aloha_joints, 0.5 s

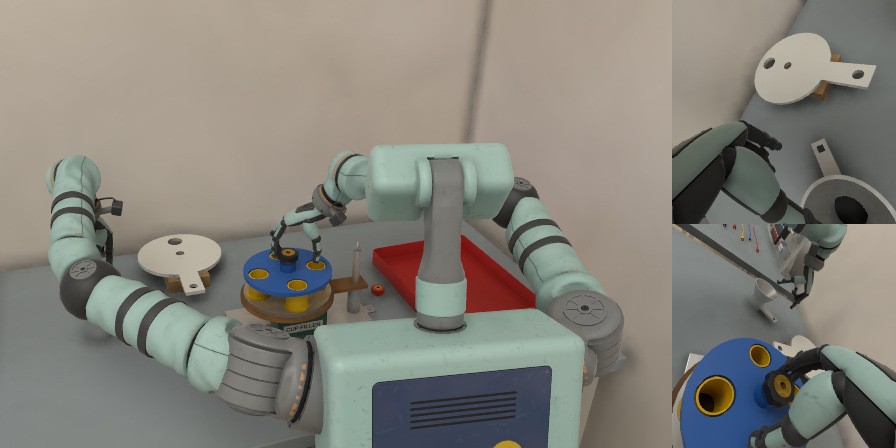R joints 115 33 -71 88 108 -72 44, 523 127 169, 0 1 -100, 50 87 1, 65, tips 12 2 104, 21 80 105, 5 80 105. L joints 83 73 -45 50 121 -108 20, 613 497 111, -37 2 -93, -91 18 36, 60, tips 13 10 103, 13 -88 104, 5 -37 63. Torso joints 142. Base. Camera -592 305 812, 87 -20 -45, -19 -98 5
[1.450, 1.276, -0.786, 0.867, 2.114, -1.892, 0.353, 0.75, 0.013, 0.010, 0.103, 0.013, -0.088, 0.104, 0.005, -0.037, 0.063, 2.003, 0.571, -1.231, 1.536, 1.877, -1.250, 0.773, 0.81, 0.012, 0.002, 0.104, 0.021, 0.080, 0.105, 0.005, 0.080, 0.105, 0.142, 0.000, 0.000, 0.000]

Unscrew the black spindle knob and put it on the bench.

[1.447, 1.287, -0.786, 0.893, 2.118, -1.894, 0.371, 0.75, 0.013, 0.011, 0.103, 0.013, -0.089, 0.104, 0.005, -0.036, 0.063, 2.002, 0.588, -1.232, 1.562, 1.880, -1.253, 0.785, 0.59, 0.012, 0.002, 0.104, 0.018, 0.058, 0.105, 0.006, 0.060, 0.102, 0.142, 0.000, 0.000, 0.000]
